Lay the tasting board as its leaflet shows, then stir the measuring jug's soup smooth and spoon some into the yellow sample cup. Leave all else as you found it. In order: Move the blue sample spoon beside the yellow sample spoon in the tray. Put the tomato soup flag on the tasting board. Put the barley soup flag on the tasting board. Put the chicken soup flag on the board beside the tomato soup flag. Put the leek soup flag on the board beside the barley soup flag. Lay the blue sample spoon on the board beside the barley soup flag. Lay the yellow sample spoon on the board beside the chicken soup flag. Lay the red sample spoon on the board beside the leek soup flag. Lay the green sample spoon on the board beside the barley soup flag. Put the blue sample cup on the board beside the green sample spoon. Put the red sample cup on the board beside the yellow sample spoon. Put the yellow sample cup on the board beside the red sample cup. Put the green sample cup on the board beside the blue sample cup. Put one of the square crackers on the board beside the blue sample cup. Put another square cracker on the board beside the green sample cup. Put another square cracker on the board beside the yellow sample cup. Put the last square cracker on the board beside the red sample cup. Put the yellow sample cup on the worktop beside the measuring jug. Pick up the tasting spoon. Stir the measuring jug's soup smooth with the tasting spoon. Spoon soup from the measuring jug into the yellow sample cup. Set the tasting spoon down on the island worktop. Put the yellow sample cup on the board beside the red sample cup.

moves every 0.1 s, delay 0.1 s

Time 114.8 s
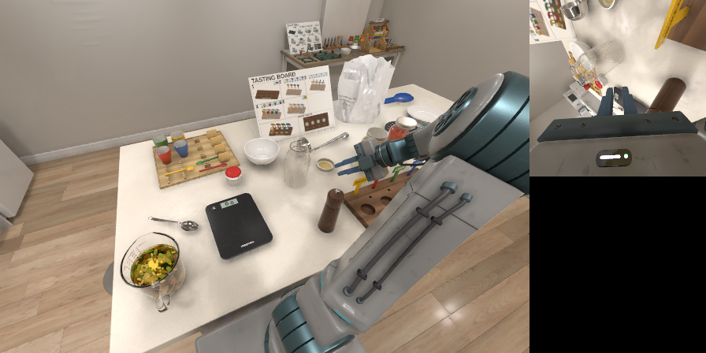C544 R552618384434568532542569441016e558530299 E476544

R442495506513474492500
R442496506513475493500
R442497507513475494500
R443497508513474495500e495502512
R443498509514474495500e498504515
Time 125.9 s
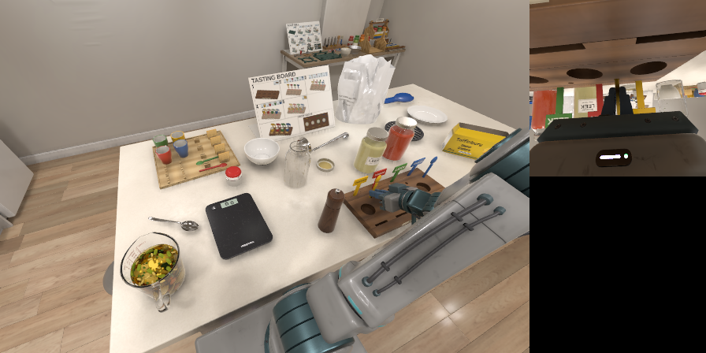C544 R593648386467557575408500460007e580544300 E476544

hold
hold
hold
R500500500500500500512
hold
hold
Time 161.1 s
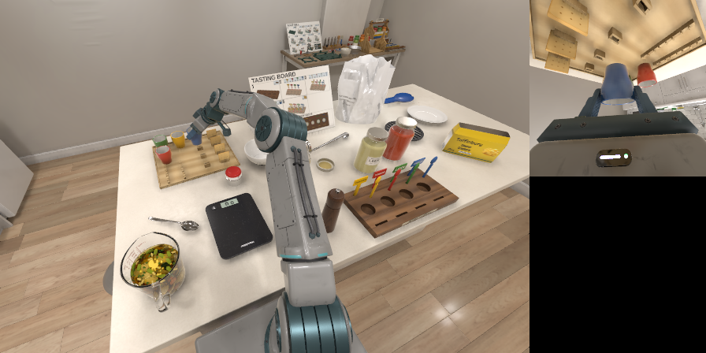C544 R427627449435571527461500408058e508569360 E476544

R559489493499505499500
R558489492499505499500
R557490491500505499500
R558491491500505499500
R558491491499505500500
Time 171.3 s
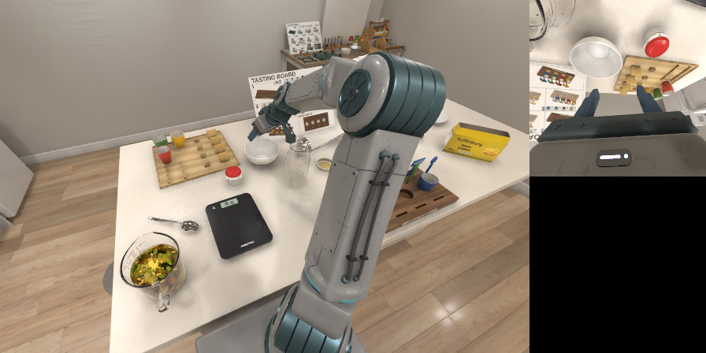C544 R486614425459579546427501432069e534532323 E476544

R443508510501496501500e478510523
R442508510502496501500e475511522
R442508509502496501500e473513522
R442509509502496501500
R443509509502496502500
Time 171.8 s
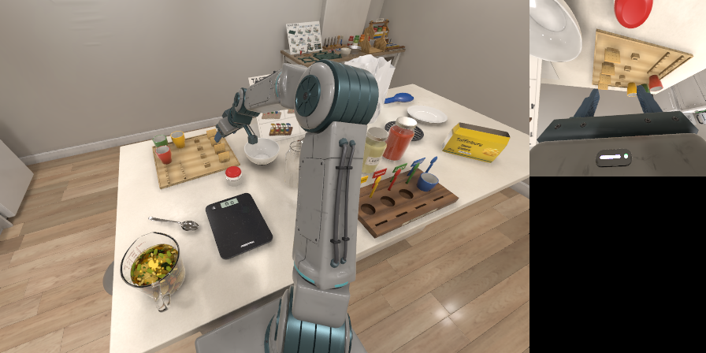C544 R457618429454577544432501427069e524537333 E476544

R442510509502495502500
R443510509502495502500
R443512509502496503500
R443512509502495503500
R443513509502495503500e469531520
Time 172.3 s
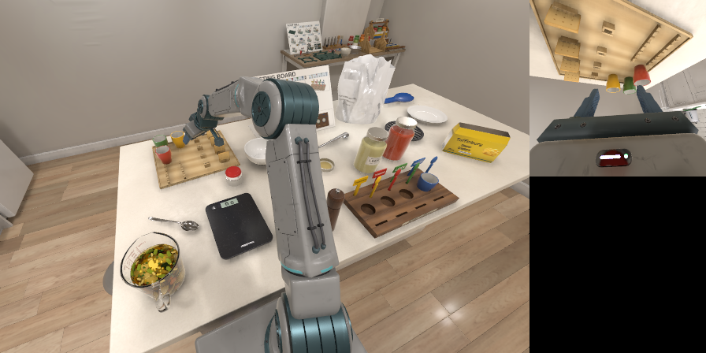C544 R426624434448574542438501422069e506548344 E476544

R445515509501496503500e468533518
R449517509501497502500e466534515
R455518508
R465518506
R477515504
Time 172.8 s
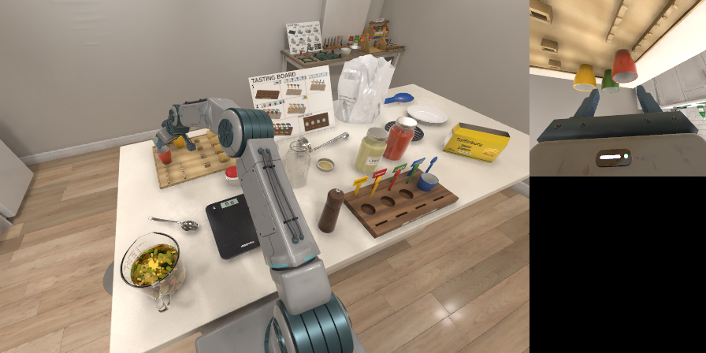C544 R397633438442571540443500418069e488566352 E476544

R487510502501500501500
R495504501
hold
hold
hold
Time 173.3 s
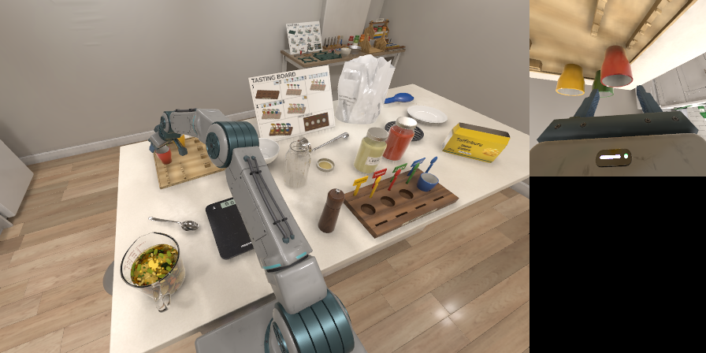C544 R390637440442571540443500418069e482572353 E476544

hold
hold
R501500500
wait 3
R500504500
R500509500
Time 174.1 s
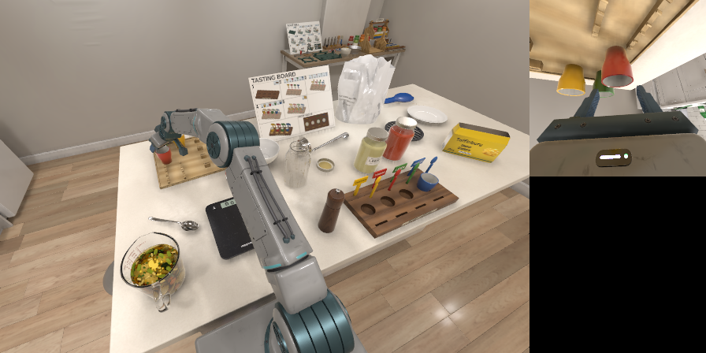C544 R390637440442571540443500418069e482572354 E476544

R500515500499500500500
R500517499
R500515499
R500511499
R500506500
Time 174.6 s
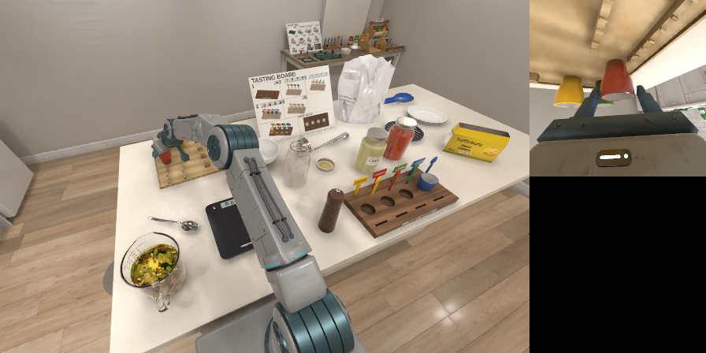C544 R390645439442571540443500418069e481575355 E476544

R500502500500499500460
R500500500500499500460
R500500500500500500460
R500500500500500500490
R500499500500500500490
R502495499500500500490
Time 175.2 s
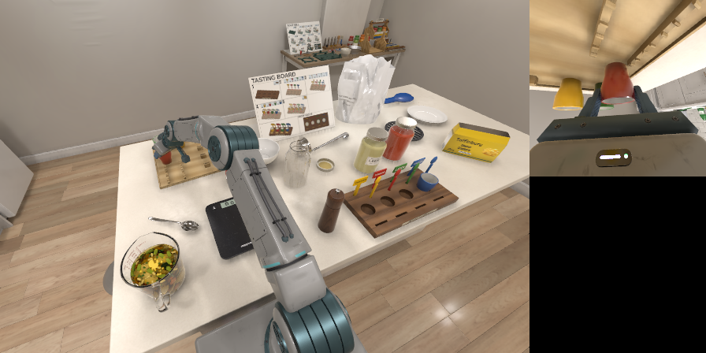C544 R390646439441571539444500417058e481576355 E476544

R505489496
R511482489
R519478482500501500500
R529476475499502499500
R536476470499502498500
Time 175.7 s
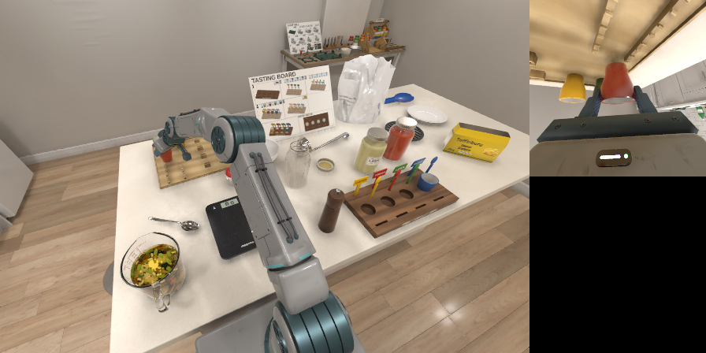C544 R395639435442571540443500418058e486566352 E476544

R541477468498503497500
R544478467497503497500e523456466
R546479467497504497500e524460464
R547479468498504497500e527464464
R548479470498504498500e528468464
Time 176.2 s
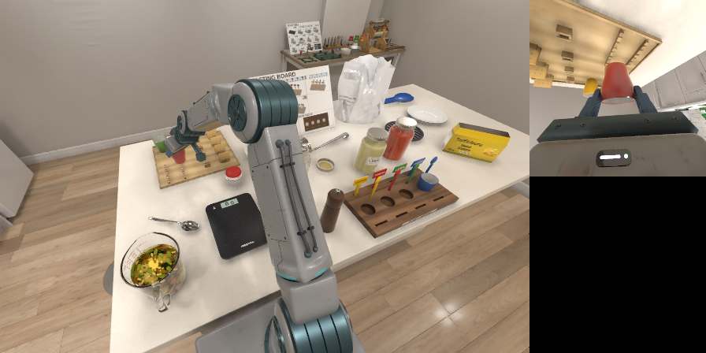C544 R420626416448575541438500421058e503538332 E476544

R549479471497504498500e529472463
R549480472497504498500e528476462
R550481473498504499500e527479460
R551481474498503499500
R552481475498503499500
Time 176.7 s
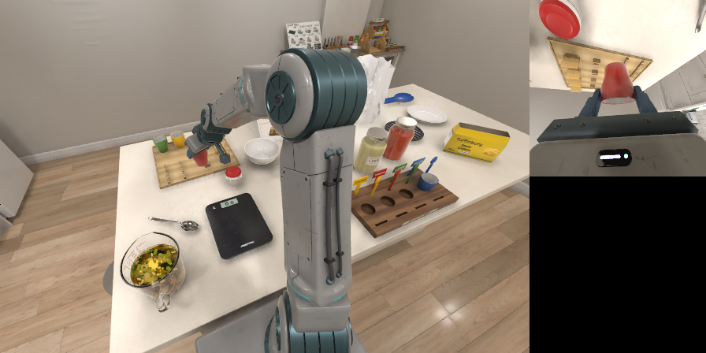C544 R444616402453577543433500426058e516527315 E476544

R552481477498504499500
R553482478498504500500
R553482479498503500500
R554483481499503500500
R555483483499503500500
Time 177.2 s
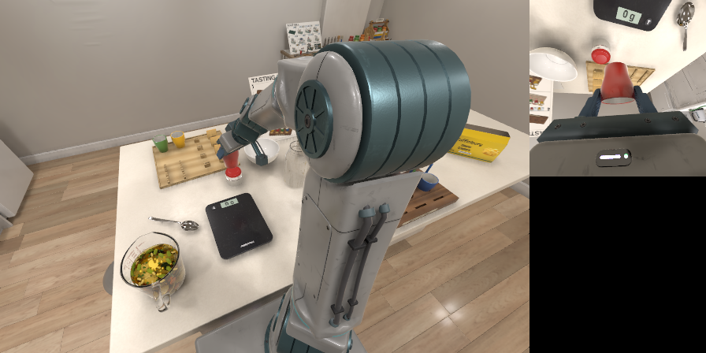C544 R473607390457579544428498431058e519520289 E476544

R556484484499504501500
R557485485499504501500
R557486486500503500500
R558487488500503500500
R559488490500504501500
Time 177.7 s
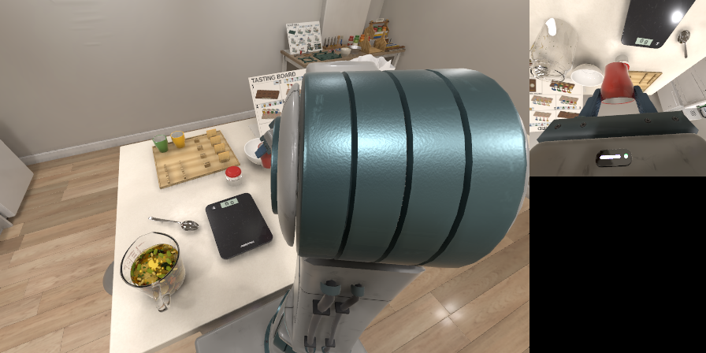C544 R503599382459579546423497436058e514520274 E476544

R559489492500504501500
R559491493500504501500
R560493494501504501500
R561495495501504500500
R561498497501504500500
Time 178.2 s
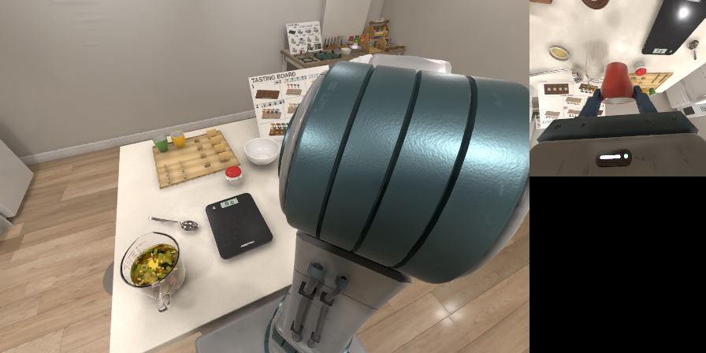C544 R535593377461578549418496442058e517519276 E476544

R560501499502504501500
R560505500502504501500
R559508501502505500500
R557512503502505500500
R556517505502504500500e538508521
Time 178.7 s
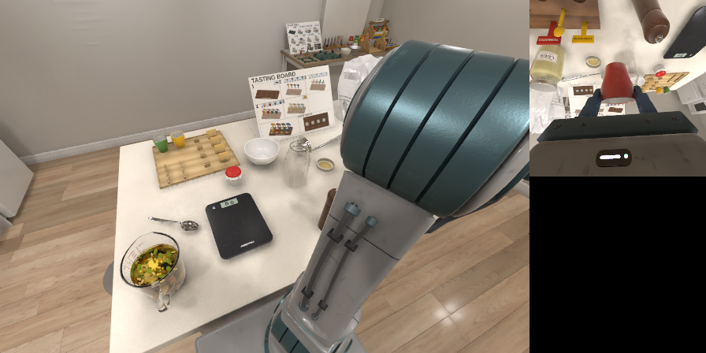C544 R571595377465576555414497449058e533521289 E476544

R554525506503504500500
R550531506503505500500
R543537507503505500500
R536542508503505500500
R529548507503504499500
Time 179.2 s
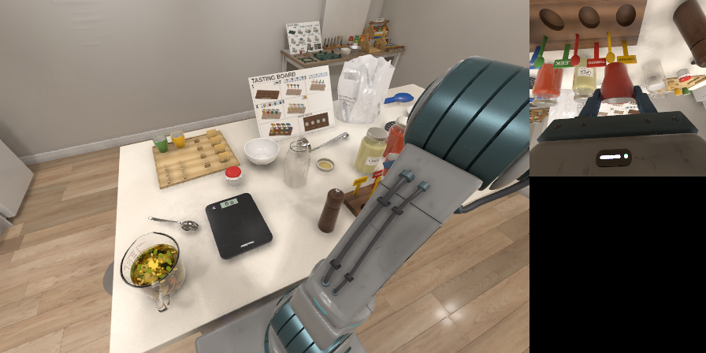C544 R595609380468573561411498455058e551527298 E476544

R522550505502503499500
R513546504
R508540502501502500500
R504529501
R501519500e512508501
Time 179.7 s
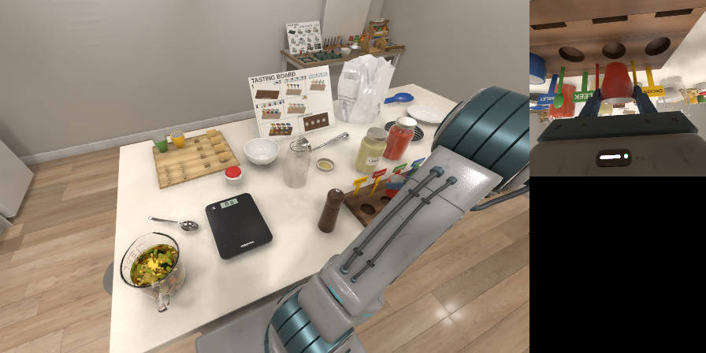C544 R606634383471571565408500460058e567537306 E476544

R500509500
R500503500
hold
hold
R499500500
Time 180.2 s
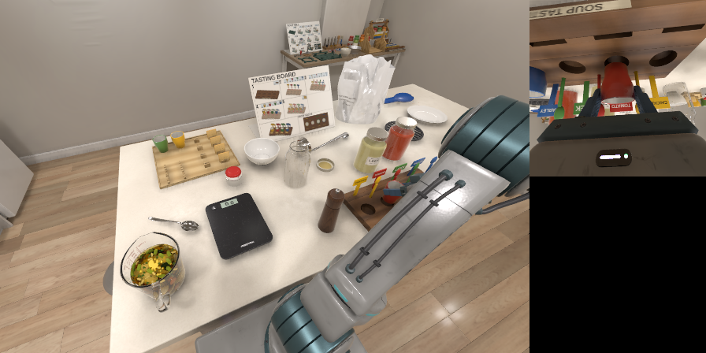C544 R607640383472571565408500460058e571539307 E476544

R498501499
R498502499
R499503499
R500505500
R500505500
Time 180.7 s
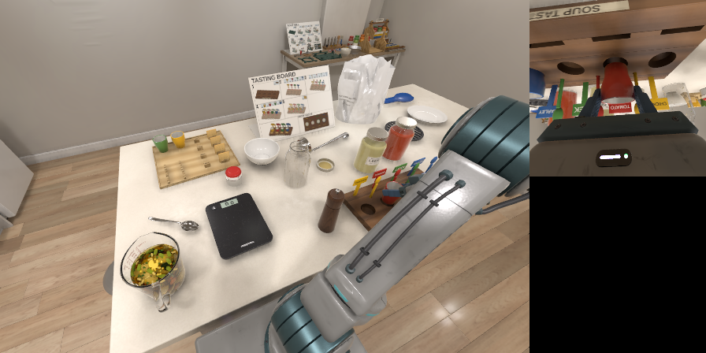C544 R606641383472571565408500460058e571539307 E476544

R500504500
R499504500
R499505500
R500505500
R500504500
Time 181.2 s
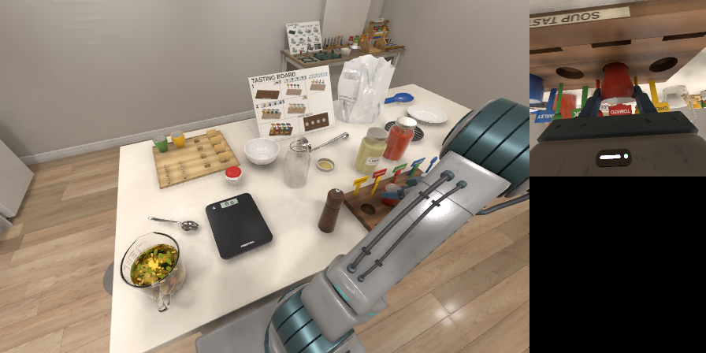C544 R606643383472571565408500460058e572540308 E476544

R500504500
R500505500
R500505500
R500504500
hold
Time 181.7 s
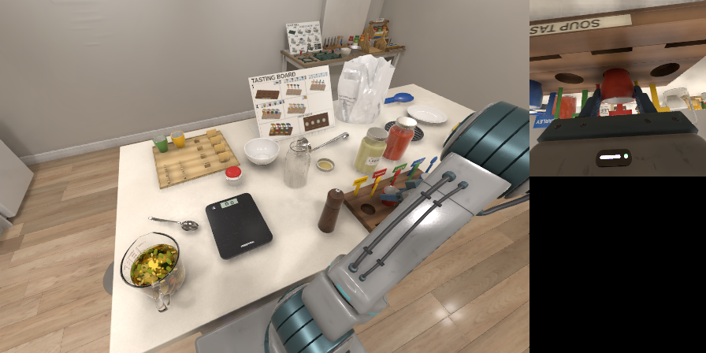C544 R606646383472570565408500460058e573542308 E476544

hold
R500501500500500500511
hold
R500501500
hold
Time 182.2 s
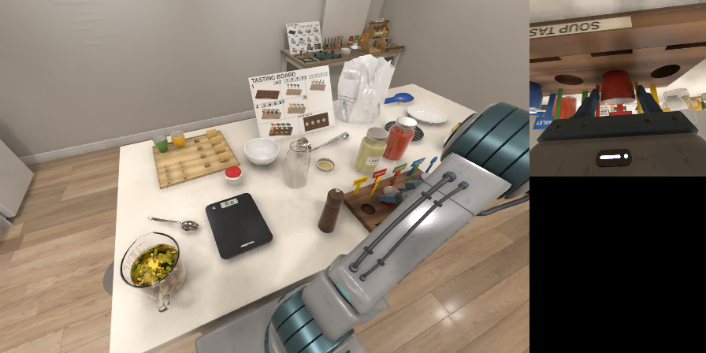C544 R606647383472570565408500460069e574542308 E476544

R500497500
R500491500
R500484500
R499477500
R497472501
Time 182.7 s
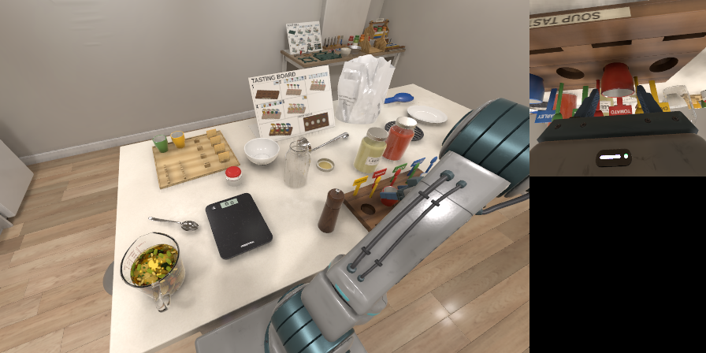C544 R606640383472570565408500460069e570539307 E476544

R495467502
R489463504500499500500
R481460508500498500500
R470461512499497500500
R461465516499496501500
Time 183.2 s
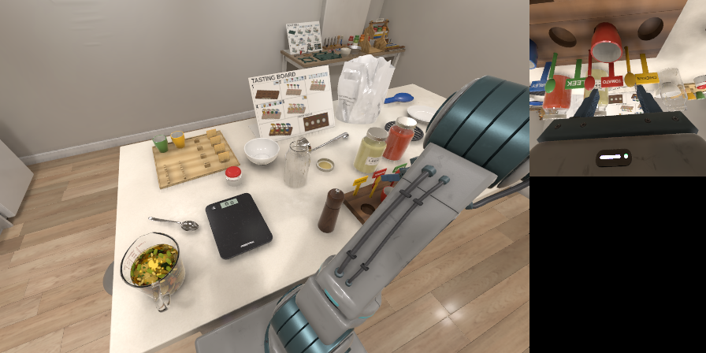C544 R600622386471571564409500459069e561533304 E476544

R453472519500495501500
R449480521500494500500
R447486522500495500500
R446490523500495501500
R446493523500495501500
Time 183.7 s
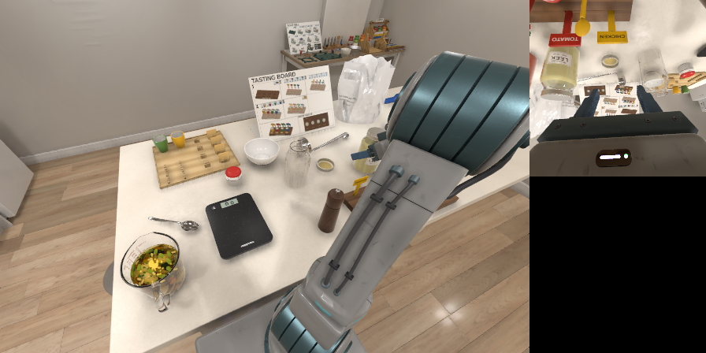C544 R573610396465571561413499451069e546526302 E476544

R445496523500495500500
R445498523501495500500
R445500523501495500500
R445502523501495501500
R445503523501495501500e496502510
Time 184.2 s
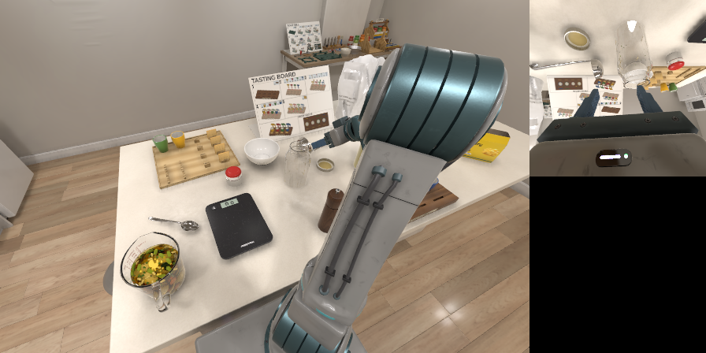C544 R543609409459570558418499442069e538525304 E476544

R445503523501495501500e497504512
R446504523502496501500e496505515
R444505523502496501500
R445506523502495501500
R445507523502495501500
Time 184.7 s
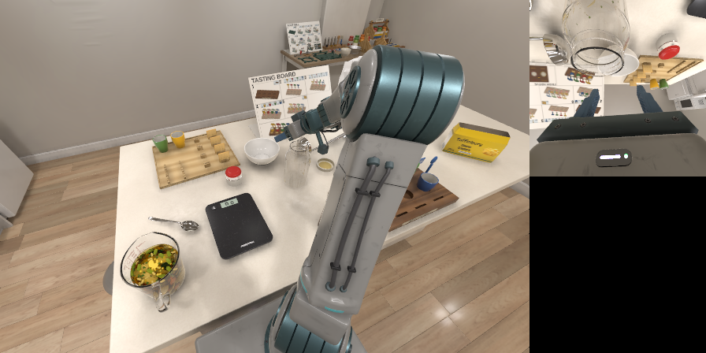C544 R512611421452568555424499435069e535527311 E476544

R445507523502496501500
R445507523502496502500
R446507522503496502500
R446508523503496502500
R445509523503496502500
